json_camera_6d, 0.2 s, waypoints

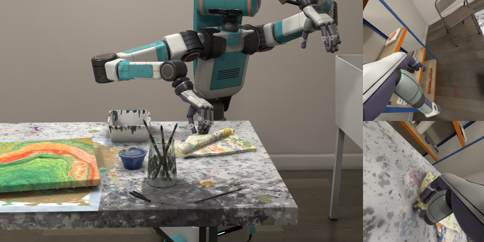R 61 33 1998, -8 100 3, 93 8 -37, 21, tips 15 29 122, 20 67 122, 4 62 123, -13 59 120, -28 61 108. L 442 -242 1976, 0 96 27, -57 -23 79, 93, tips 15 10 122, 21 -103 119, 4 -105 123, -13 -106 119, -28 -102 98. Camera 1355, 0 -96 -27
{"right": {"position": [0.061, 0.033, 1.998], "rotation": [0.371, 0.006, 0.929, 0.925, 0.085, -0.370], "gripper": 0.021, "thumb": [0.015, 0.029, 0.122], "index": [0.020, 0.067, 0.122], "middle": [0.004, 0.062, 0.123], "ring": [-0.013, 0.059, 0.120], "little": [-0.028, 0.061, 0.108]}, "left": {"position": [0.442, -0.242, 1.976], "rotation": [-0.822, 0.153, -0.548, -0.570, -0.228, 0.790], "gripper": 0.093, "thumb": [0.015, 0.010, 0.122], "index": [0.021, -0.103, 0.119], "middle": [0.004, -0.105, 0.123], "ring": [-0.013, -0.106, 0.119], "little": [-0.028, -0.102, 0.098]}}

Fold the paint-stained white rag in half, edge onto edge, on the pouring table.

{"right": {"position": [0.063, 0.036, 1.998], "rotation": [0.372, 0.005, 0.928, 0.924, 0.091, -0.371], "gripper": 0.015, "thumb": [0.015, 0.033, 0.122], "index": [0.021, 0.068, 0.123], "middle": [0.004, 0.058, 0.123], "ring": [-0.013, 0.059, 0.120], "little": [-0.028, 0.060, 0.108]}, "left": {"position": [0.442, -0.242, 1.976], "rotation": [-0.823, 0.153, -0.547, -0.568, -0.229, 0.790], "gripper": 0.093, "thumb": [0.015, 0.010, 0.122], "index": [0.021, -0.103, 0.119], "middle": [0.004, -0.105, 0.123], "ring": [-0.013, -0.106, 0.119], "little": [-0.028, -0.102, 0.098]}}
